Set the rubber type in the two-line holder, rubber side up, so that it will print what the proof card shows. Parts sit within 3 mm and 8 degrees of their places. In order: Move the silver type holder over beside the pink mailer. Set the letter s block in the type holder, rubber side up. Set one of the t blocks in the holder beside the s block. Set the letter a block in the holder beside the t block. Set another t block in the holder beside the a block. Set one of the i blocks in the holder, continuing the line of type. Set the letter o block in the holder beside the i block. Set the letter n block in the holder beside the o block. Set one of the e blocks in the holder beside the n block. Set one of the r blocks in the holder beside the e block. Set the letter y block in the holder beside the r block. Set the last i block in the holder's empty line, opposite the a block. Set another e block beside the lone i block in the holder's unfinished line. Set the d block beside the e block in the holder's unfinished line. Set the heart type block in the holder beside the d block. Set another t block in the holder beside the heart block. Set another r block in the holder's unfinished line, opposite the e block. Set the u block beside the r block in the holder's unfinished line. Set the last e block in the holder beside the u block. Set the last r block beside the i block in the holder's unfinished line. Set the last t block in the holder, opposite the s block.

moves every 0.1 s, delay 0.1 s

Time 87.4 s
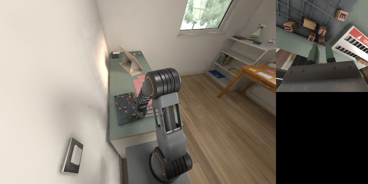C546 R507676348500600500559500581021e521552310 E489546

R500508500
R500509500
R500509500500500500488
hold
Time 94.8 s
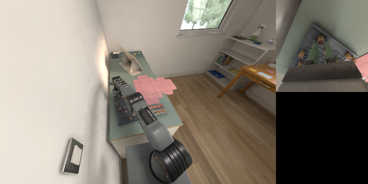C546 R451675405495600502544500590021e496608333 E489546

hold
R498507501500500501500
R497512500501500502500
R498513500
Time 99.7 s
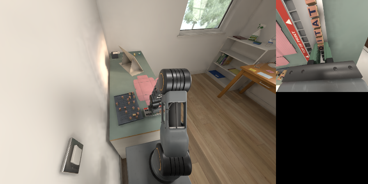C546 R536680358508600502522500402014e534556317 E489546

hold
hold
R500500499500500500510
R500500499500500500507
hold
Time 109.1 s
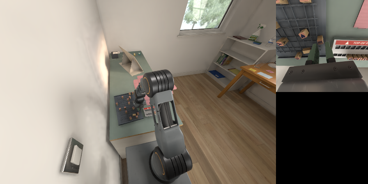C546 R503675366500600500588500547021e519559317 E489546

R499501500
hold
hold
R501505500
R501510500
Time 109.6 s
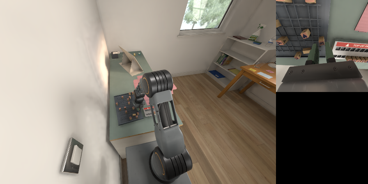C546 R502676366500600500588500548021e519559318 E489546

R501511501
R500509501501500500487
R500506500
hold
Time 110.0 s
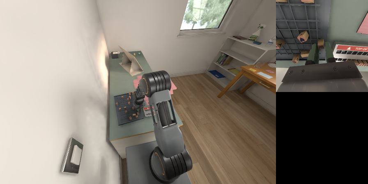C546 R503680366500600500588500548021e518562320 E489546

hold
hold
hold
R500498500
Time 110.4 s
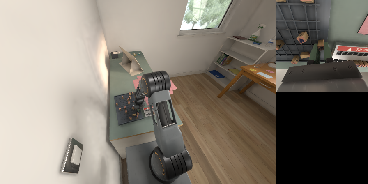C546 R503680366500600500588500548014e518562320 E489546

R500494500
R500488500
R500480500
R501476500
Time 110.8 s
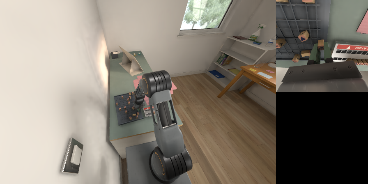C546 R503676366500600500588500548014e519558317 E489546

R503482499499504500500
R505490498499511500500
R509493496500522500500
R514493493500532500500
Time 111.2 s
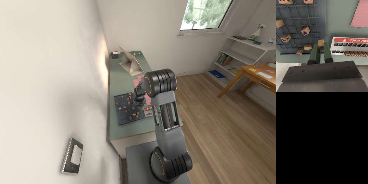C546 R504670365500600500593500537014e522555313 E489546

R519496492500541500500
R521499491500547500500
R522500491500549500500
R522501491500549500500
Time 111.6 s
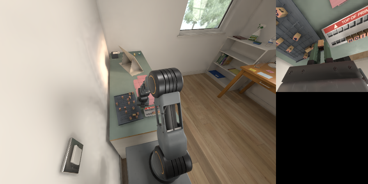C546 R511668362500600500599500483014e525553311 E489546

R522503491500550500500
R521504491500549500500
R519505491500544500500
R516506493500536500500
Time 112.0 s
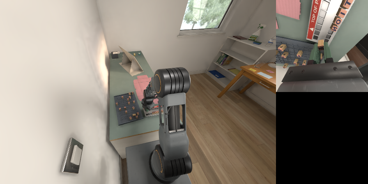C546 R522669358500600500554500416014e530551310 E489546

R511505495500525500500
R506503497500516500500
R503502498
R501501500500502500500
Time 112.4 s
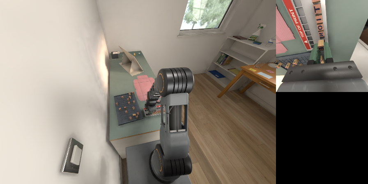C546 R526671356500600500522500402014e532551310 E489546

R500500500
hold
hold
hold
R500502500
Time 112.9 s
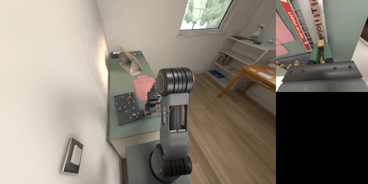C546 R526671356500600500522500402014e532551310 E489546

R501505499
R501508499
R500509499
R500508500
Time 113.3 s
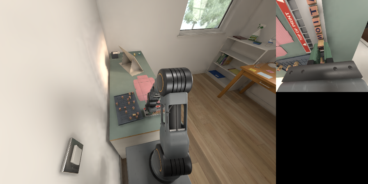C546 R526674356500600500522500402014e531552312 E489546

R500508500
R500508500
R500507501
R500507500
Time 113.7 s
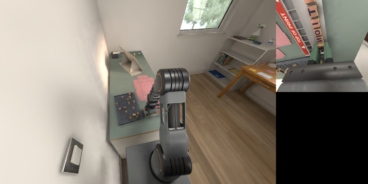C546 R526678356500600500522500402014e531554315 E489546

R500508499
hold
hold
hold
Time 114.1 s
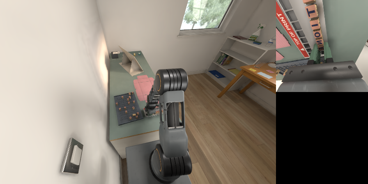C546 R526680356500600500522500402014e531556316 E489546

R500500500500500500510
R500500500500500500507
hold
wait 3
R500495500
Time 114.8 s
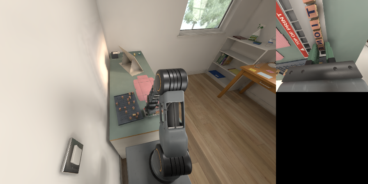C546 R526680356500600500522500402021e531556316 E489546

R500485500
R497482502500497500500
R492487505500491500500
R481492511500481500500
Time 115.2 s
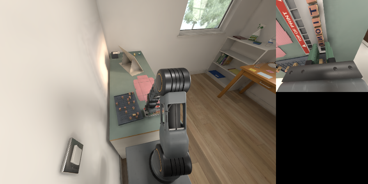C546 R525674356500600500525501403021e531553312 E489546

R469493518500469499500
R458495525500459499500
R451498529500452500500
R448501530499448500500
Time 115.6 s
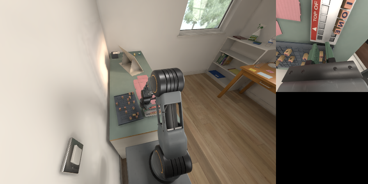C546 R510672365501600500570500428021e522556315 E489546

R446503530500446500500
R449505529500449501500
R455507526500455501500
R465507521500464501500
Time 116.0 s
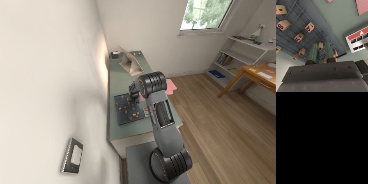C546 R490673376500600500599500490021e514564321 E489546

R477506514500476500500
R488503508501487500500
R496501503
hold
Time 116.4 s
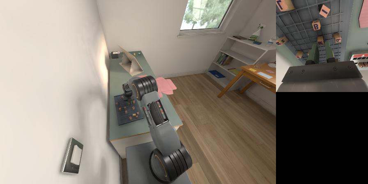C546 R479675383500600500595500530021e508572324 E489546

hold
hold
R500506500
R500511499
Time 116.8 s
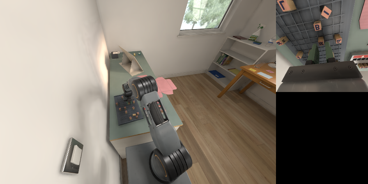C546 R479676383500600500595500530021e507572325 E489546

R500511499
R500508500500500500488
R500505500
hold
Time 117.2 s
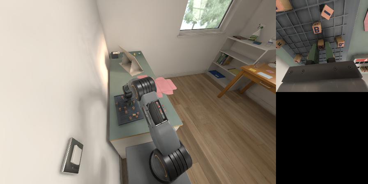C546 R479680382500600500596500530021e507574326 E489546

hold
hold
hold
R500499500
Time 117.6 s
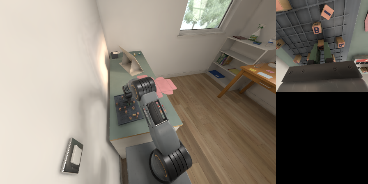C546 R479680382500600500596500530014e507574326 E489546

R500494500
R500488500
R500481500
R501476499499501500500
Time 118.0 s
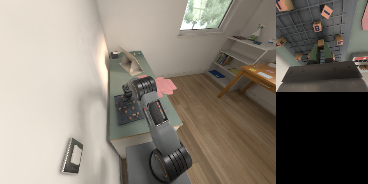C546 R479675382500600500596500530014e508571324 E489546

R506481497499506500500
R512489493500513500500
R523493486500525500500
R533494478500536500500
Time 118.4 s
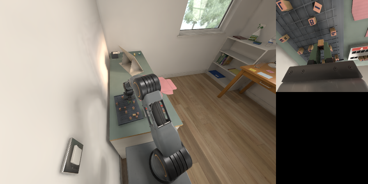C546 R484669379500600500600500509014e512565320 E489546

R541496473500545500500
R546498470500551500500
R548501469500554500500
R548503469499554500500
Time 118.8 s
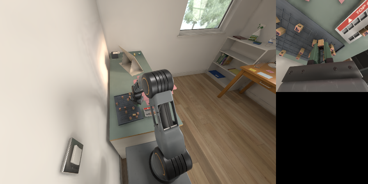C546 R501668368500600501585501447014e519557315 E489546

R544506472499548500500
R537507476500541499500
R526506482500530499500
R515504490500518500500
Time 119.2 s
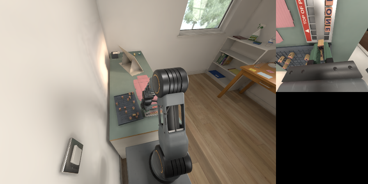C546 R520671356500600500529500404014e528551310 E489546

R507502496500508500500
hold
R501500500
hold
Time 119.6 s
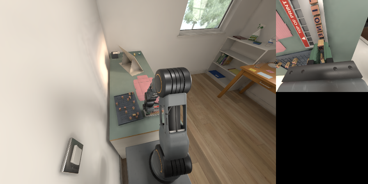C546 R522671355500600500522500402014e529551310 E489546

hold
R500502499
R500505498
R500508499
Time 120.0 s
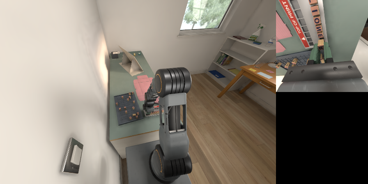C546 R522672355500600500522500402014e529551310 E489546

R500509500
R500508500
R500507500
R500508500
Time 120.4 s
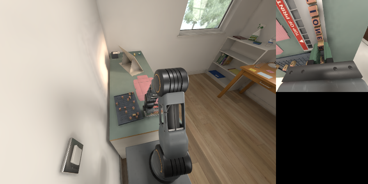C546 R522676354500600500522500402014e529553312 E489546

R500508500
R500507500
R500507500
R500505500
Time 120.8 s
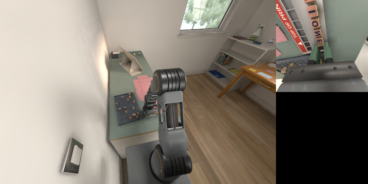C546 R522679355500600500522500402014e529555315 E489546

hold
hold
R500501500500500500510
R500501500500500500507
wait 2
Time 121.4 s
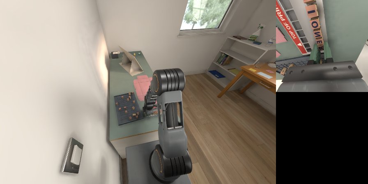C546 R522680355500600500522500402014e528555316 E489546

hold
hold
R500494500
R500485500
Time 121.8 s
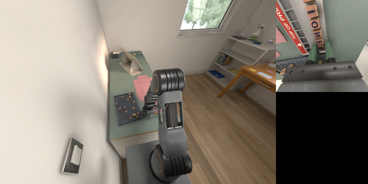C546 R522680355500600500522500402021e528555315 E489546

R497482500500497500500
R492487500500492500500
R481492502500482500500
R468493503500469500500
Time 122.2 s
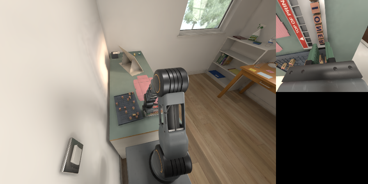C546 R519674355500600500531500405021e527552311 E489546

R457495503500458500500
R450498502499451500500
R447501503500447500500
R446502504500446500500
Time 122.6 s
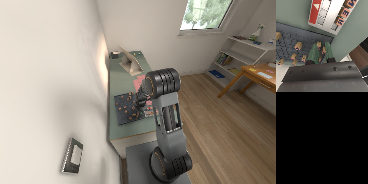C546 R500672356500600500583500444021e517554310 E489546

R449504503500450500500
R454507503500454501500
R465508502500464501500
R477506502500477500500
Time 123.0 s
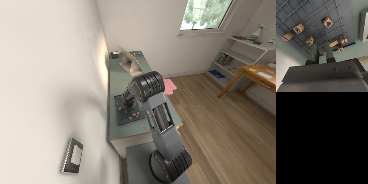C546 R479674357500600500599500514021e507559312 E489546

R488503501500487500500
R495501500
hold
hold
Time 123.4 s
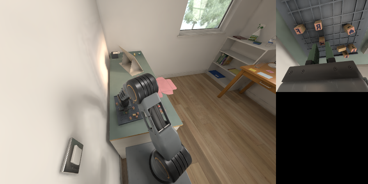C546 R474675357500600500595500530021e505561312 E489546

R502502500
R503503500
R502506500
R501508500
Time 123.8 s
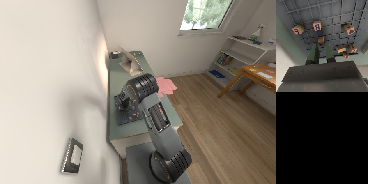C546 R475677357500600500595500530021e505562313 E489546

R500509500
R500508500500501500488
R500505500
hold
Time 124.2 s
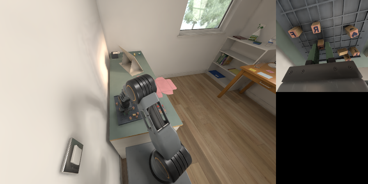C546 R475680357500600500596500529021e504563314 E489546

hold
hold
hold
R500499500
R500494500
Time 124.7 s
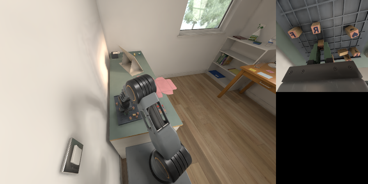C546 R475680357500600500596500529014e504563314 E489546

R500488500
R500480500
R501477500
R505481499500505500500
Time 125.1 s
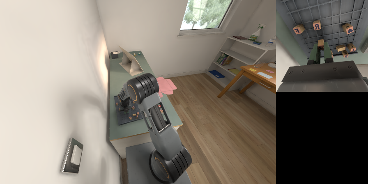C546 R475674357500600500596500529014e505560312 E489546

R512489499500513500500
R523493499499525500500
R533494498499537500500
R541496496500545500500
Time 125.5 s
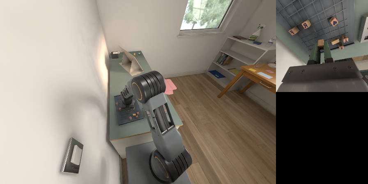C546 R482669357500600500600500501014e510556309 E489546

R546499496500550500500
R549501496500553500500
R548503496500553499500
R543506496500549499500
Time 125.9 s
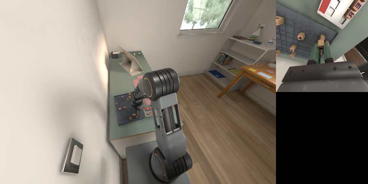C546 R505669355500600500566500425014e522551308 E489546

R537508497500542500500
R526506498500530500500
R516504499500518499500
R507502500500508499500
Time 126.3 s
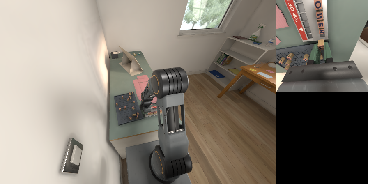C546 R516671354500600500526500403014e526551309 E489546

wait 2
R500500500
hold
R501502499
R501505498
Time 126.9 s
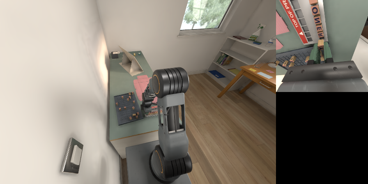C546 R517671354500600500522500402014e527551309 E489546

R500508499
R500509500
R500508500
R500507500
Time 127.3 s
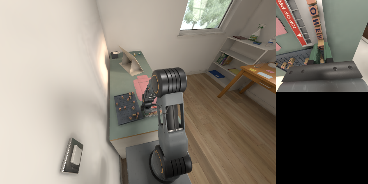C546 R518675354500600500522500402014e527553312 E489546

R500507500
R500508500
R500508500
R500507499
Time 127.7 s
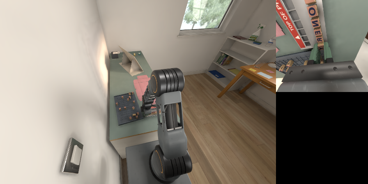C546 R518678354500600500522500402014e526555314 E489546

R500505500
hold
hold
R500500499500500500510
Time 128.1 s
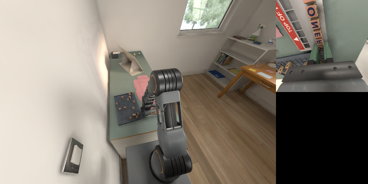C546 R518680354500600500522500402014e526555315 E489546

R500500499500500500507
hold
hold
R500500500
hold
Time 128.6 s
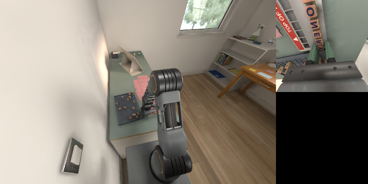C546 R518680353500600500522500402021e526555315 E489546

R500495500
R500486500
R498483503500499500500
R495488507500496500500
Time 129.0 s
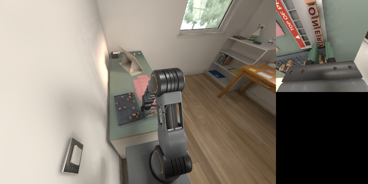C546 R517675354500600500522500403021e526553312 E489546

R489492516500492500500
R482493526500487500500
R475495536500481500500
R469498545500477500500
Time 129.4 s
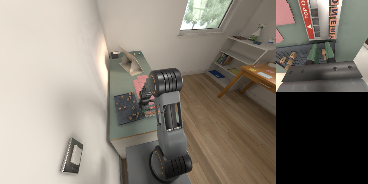C546 R510672365500600500541500409021e523556315 E489546

R467500550500475500500
R466501550500474500500
R465502550500473501500
R465504550500474501500
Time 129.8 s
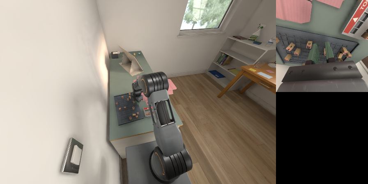C546 R496672383500600500569499428021e518565323 E489546

R468506547501476500500
R472507540501479500500
R479506530501484501500
R487505520501490501500
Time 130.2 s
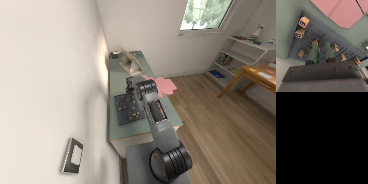C546 R483674402500600500589500455021e511583332 E489546

R493502511501495500500
R498501504500498500500
hold
R501500500
